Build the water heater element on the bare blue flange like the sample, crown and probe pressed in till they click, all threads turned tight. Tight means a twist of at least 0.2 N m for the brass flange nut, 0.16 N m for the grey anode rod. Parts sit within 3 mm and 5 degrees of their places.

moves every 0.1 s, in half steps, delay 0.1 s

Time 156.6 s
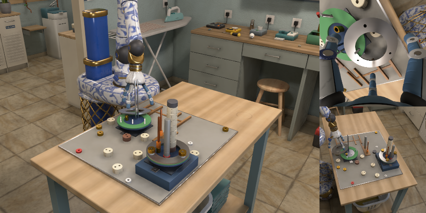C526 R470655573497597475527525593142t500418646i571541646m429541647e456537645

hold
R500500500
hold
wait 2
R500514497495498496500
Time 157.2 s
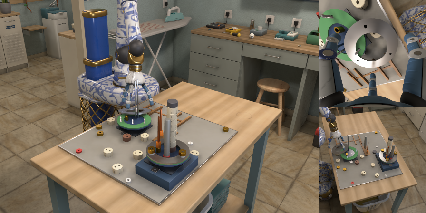C526 R470655572497597475527525593142t500418646i571541646m429541647e456537645

R501526493491496492500
R500520494492498494500
hold
hold
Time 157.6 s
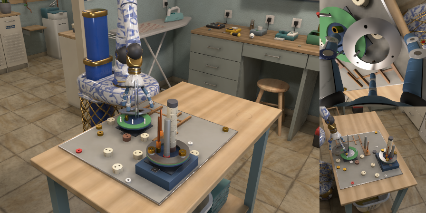C526 R470659571501596470527528592142t500418646i571541646m429541647e457538643

hold
hold
R501502498
R501506498
R500508497
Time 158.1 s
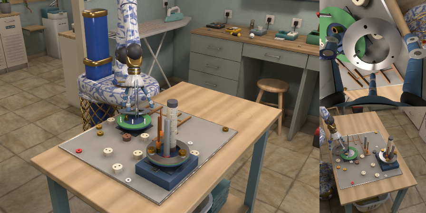C526 R470659571501595470527529592142t500418646i571541646m429541647e458538642

R500508497
R500508497
R500508497
R500508497
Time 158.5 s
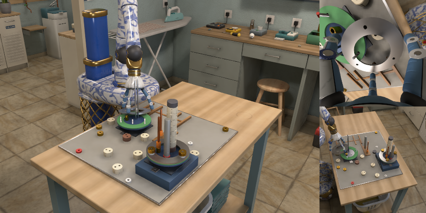C526 R470661571501595470527528592142t500418646i571541646m429541647e458538640

R500508497
R500510497
R500510497
R500508497t500502501
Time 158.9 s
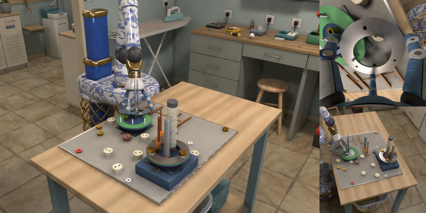C526 R470663570501595470527529592142t500417646i571541646m428542646e460539638

R501508498m502499501
R501510498
R500510497t500503501m503499501
Ri498499501m503498501
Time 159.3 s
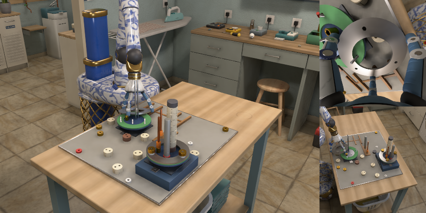C526 R470664570501595470527529592142t500416646i572542646m427542646e460539636

R500498500t500504502m504498502
Ri497499502
Rt500504502m504498502
Ri496498502m505497502
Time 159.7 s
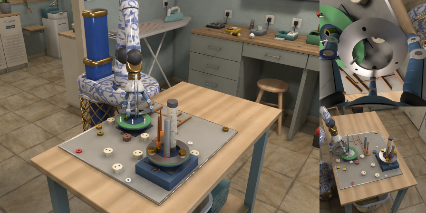C526 R470664569501595470527529592142t500417646i573542646m428542646e460539636

Rt500505501
hold
Rt500507502i491495503m508495503
Rt500516505i478487507m521487507
Rt500526506i465480507m534480507
Rt500530506i461477506m539477506
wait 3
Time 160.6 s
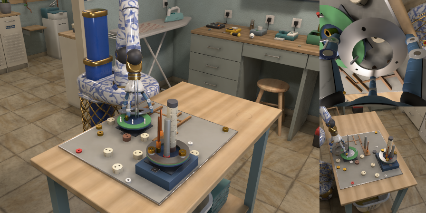C526 R470664570501595470527529592142t500419647i570541647m430540647e460539636

R500496500
R502494501
R502494501
R500492500
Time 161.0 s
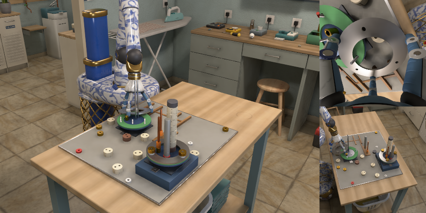C526 R470664570501595470527529592142t500419647i570540647m430541647e460539637

R500492500
R500494500t500530506i462481506
hold
hold
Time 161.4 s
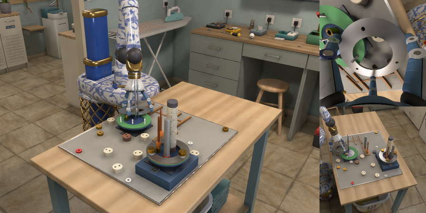C526 R470663570501595470527529592142t500420647i570539647m430541647e460539638

hold
R500500500t500529505m537476506
R500504500
R500506500
R500506500i462482506
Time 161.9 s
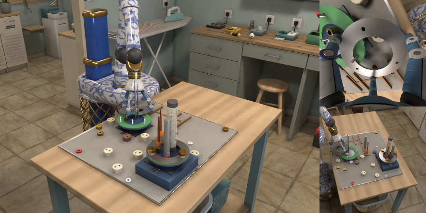C526 R470663570501595469527529592142t500420647i570539647m430541647e460539637

hold
hold
R500500500500500500500i462482506m536475506
hold
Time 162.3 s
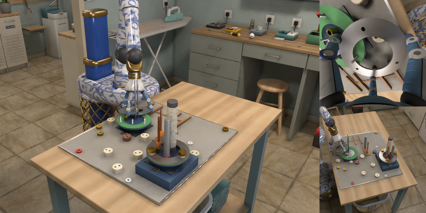C526 R470663570500595469527530592142t500420647i569540647m430541647e460539638

hold
hold
R500500500500500500500
hold
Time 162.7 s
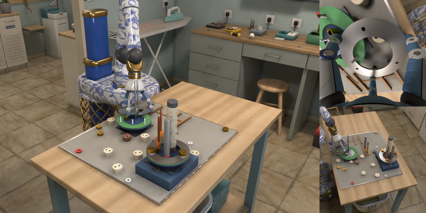C526 R470663570500595468527531591142t500420647i569540647m430540647e460539638

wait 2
Rt500520505i474487506m526483507
Rt500506502i493496503m507495503
Rt500499500i501500500m500500501
Rm501500500
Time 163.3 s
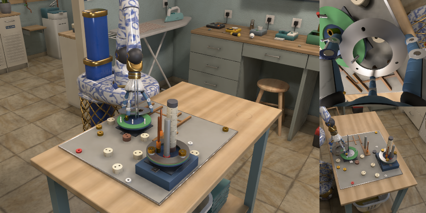C526 R470663570500595468527531591142t500419647i570540647m429541646e460539638

hold
Ri498499501m502499501
Rt500502501
R500494503501500498500i497499501
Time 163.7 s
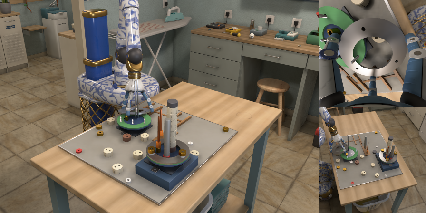C526 R470663570500595468527531591142t500417647i572541646m427542646e460539638

R501474508504500498500m503498501
R500458516504500498500t500503500
R500456516t500502500i498499501
R501466511t500499500i501500500m499501500
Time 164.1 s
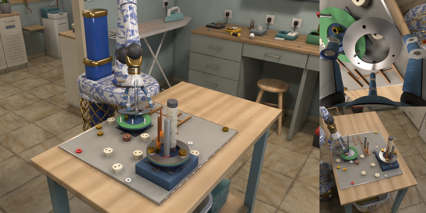C526 R470657572501595470527529592142t500420647i569541647m430540647e457538643

R500482506t500498500
Rt500498499
hold
hold
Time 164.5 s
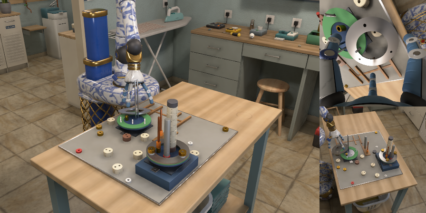C526 R470654573501595470527529592142t500418647i570541647m429541647e454537648

Ri501500500
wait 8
R497496500500504497500t500504501i497498500m503498500
R494494500500508497500t500510501i492496500m508495500
R490492502500510497500t500512500i490495499m510494499
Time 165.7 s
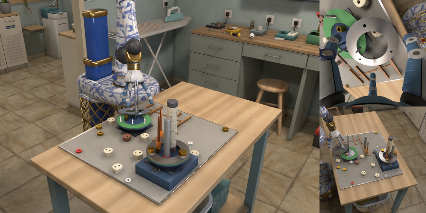C526 R470653573502595470530528591139t500422647i567539647m433539647e454537649

R490490502501514496500t500510499i491495499m509495499
R489488501501518496500t500507499i491495499m509495499
R487486500500520494500t500506500i490494500m510494500
R487488500501522493500t500505500i490494500m511494500
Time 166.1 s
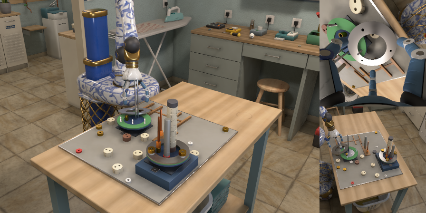C526 R467651573501595470542527587112t500434647i555532646m445532646e452537651

R487488500501524493500t500506500i489494500m511494500
R488488495499526492500t500507500i490494500m511494500
R488490495499526492500t500508500i490494500m511494499
R490494494501526493500t500508500i490494496m510494495
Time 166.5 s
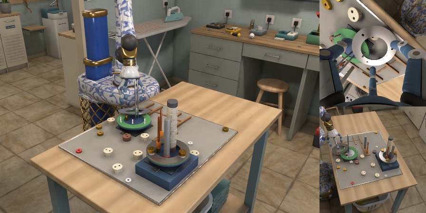C526 R465649573502595470558524578091t500441647i544526647m457525646e451537653

R492496491501526493500t500509500i490494492m510494491
R493496489502528491500t500509500i489494489m511494488
R493498489501528490500t500510498i495497494m504497494
R495500488499526492500t500511493i496498494m504498495
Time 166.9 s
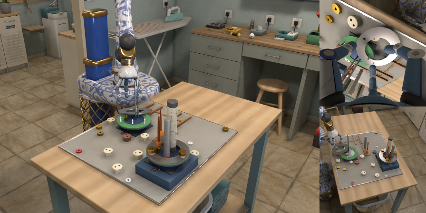C526 R463648571502595470576518563060t500454646i530517637m471517635e452537652

R495500488501526493500t500512489i497498496
R495500488501528493500t500511490i500500499m501500500
R495502488499528492500t500511496i491495495m509495495
R497504487499526492500t500497502i499500499m500500499
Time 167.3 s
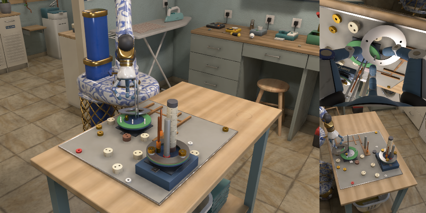C526 R462648568502595470587514548049t500467635i528516634m472516634e452537650

R497506487501526493500t500498499
R497506487501526493500t500499497
R497508485499526492500m498501501
R497508485499526492500t500502497
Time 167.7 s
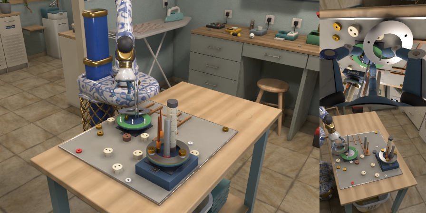C526 R461649565502595470596507527047t500468634i526516632m473516632e454537646

R499508486501526490500t500501499i501500500
R499508486499526492500
R499508486501524493500
R499508486501522493500
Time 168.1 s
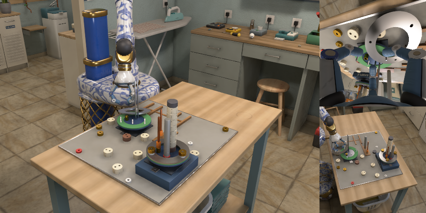C526 R461651562502595470600501508047t500469633i527516632m473516633e456538642

R499506486500520494500
R499506489500518494500
R499506492501514496500
R500504494501512496500
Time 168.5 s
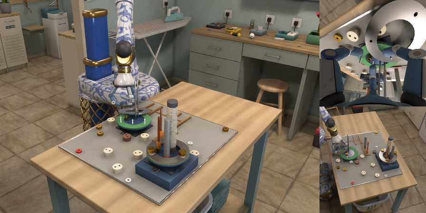C526 R461653559502595470600497496047t500469633i527516632m473516633e456538639

R500502494500508497500
R500502497498504499500
R500500500500502500500
hold
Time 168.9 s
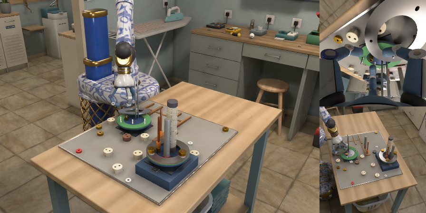C526 R460653559502595470599495490047t500469633i527516632m473516633e457539638

hold
R501502498
R500504497
R500508497
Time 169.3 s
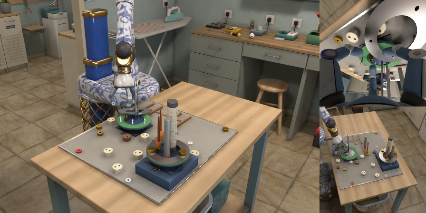C526 R461654558502595470599495490047t500469633i527516632m473516633e457539637

R500510497
R501510496
R501510496502500501500
R501510496
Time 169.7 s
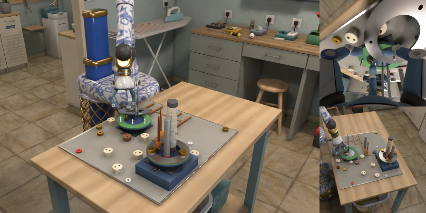C526 R461656558501596471599496490047t500469633i527516632m473516633e458540635

R500510497
R500510497
R500508497
R500508497
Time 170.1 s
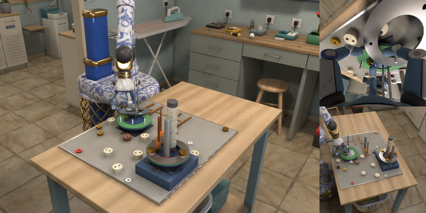C526 R461658557501596471599496490047t500469633i527516632m473516633e459540633

R501506498
R501506498
R501508498
R500508497
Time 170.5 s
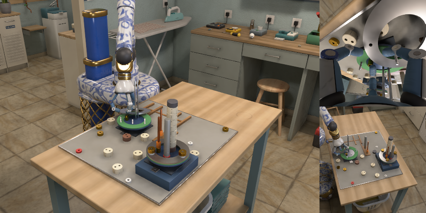C526 R461660556501596471599496490047t500469633i527516632m473516633e459541631

R500506497
R500506497
R500506497
R498506499
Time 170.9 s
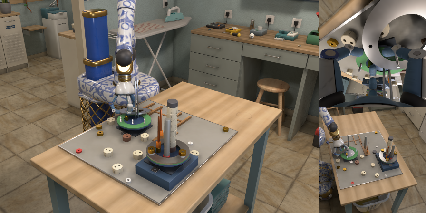C526 R461661556501596471599496490047t500469633i527516632m473516633e460541629

R500500500
R500498500i501500502
hold
hold
hold
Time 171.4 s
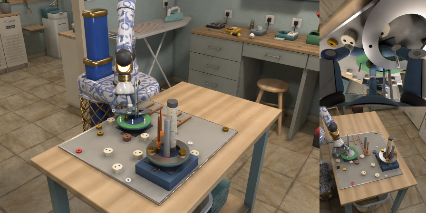C526 R461661556501596471599496490047t500469633i527516632m473516633e460541629

hold
Rt500504500i496498501m504497500
Rt500509500i491495500m509494500
Rt500510500i490494500m510494500
Rt500505500i498499500m505497500
Rt500500499i498499499m501500500
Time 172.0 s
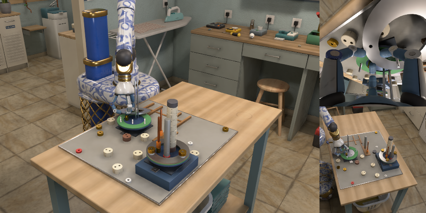C526 R461661556501596471599496490033t500475633i522514633m480511633e460541630

Rt500503497i494496496m504499497
Rt500506496i489493494m508496495
Rt500508495i487492492m511495493
hold
Rm510498495
hold
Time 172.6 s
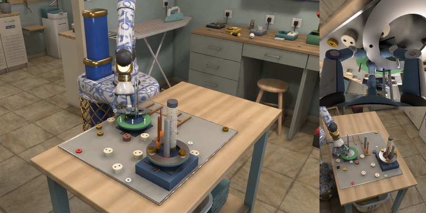C526 R461661556501596471599496490030t500476632i522513633m482508631e460541629

Rm509500496
Ri487492493
R500498503
R499496504497500503500
R499492504493500505500
R500488503492500506500t500506497i488491492m510501495
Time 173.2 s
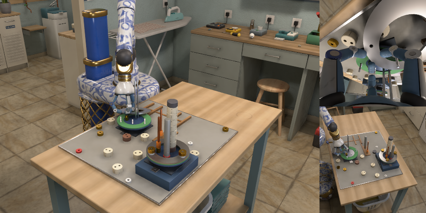C526 R460661556500595470599497490030t500477632i522513633m482508632e460541630

R499486502492502506500
R499486502491502508500
R499482502488502508500
R499482502488502508500i487490492m510502496
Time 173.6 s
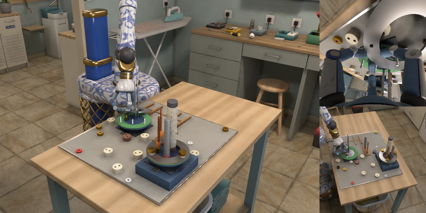C526 R460658557495593464599501490030t500477632i523513633m482508632e461540634

R499482502489502509500
R500482500489502509500
R502484501488502508500
R500484503488500508500
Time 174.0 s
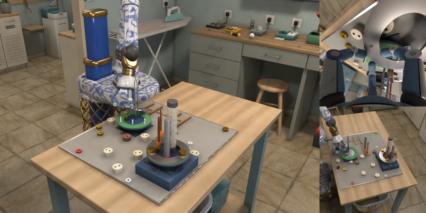C526 R460654557488589455599507488029t500477632i524513633m483508632e463539641

R499484502489500509500m509503495
R500486500491502508500e516500516
R501490498492502506500e515500513
Rt500504498i486491491m509503496
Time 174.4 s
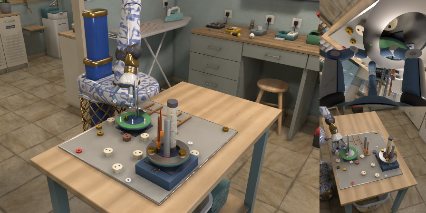C526 R460651557483584449598512487029t500478632i524513633m483508632e465538644

hold
hold
hold
R500494503
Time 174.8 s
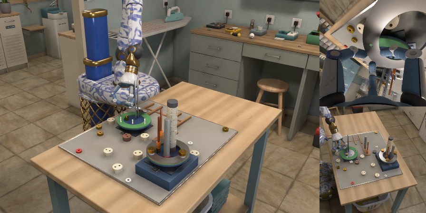C526 R460651557482584448598512486030t500477632i524512633m483509631e465539644

R502492504
R505494507
R508496509i484491490m507503497
R510500513501500498500
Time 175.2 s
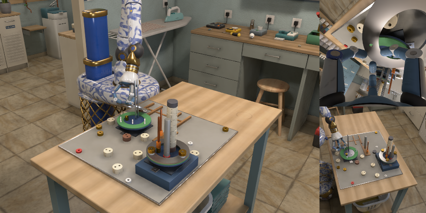C526 R461650558482584448598513486030t500478632i525512634m484509631e463538645

R511504517504498495500
R511508517508498494500
R511512515512500492500
R511512515512500492500
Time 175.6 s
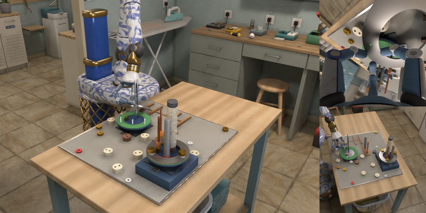C526 R463652561486587452599509488030t500478632i525512634m484509631e461538645

R511510515509498492500
R511508515508498494500
R514506514508500496500t500503498i483492489
R515504513508500499500
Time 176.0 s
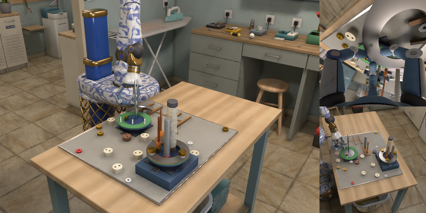C526 R466654564490590458599506489030t500478632i525512634m484509631e461538645

R515500513507502501500
R515500513506502502500
R517502514506500502500
R517504514507500501500
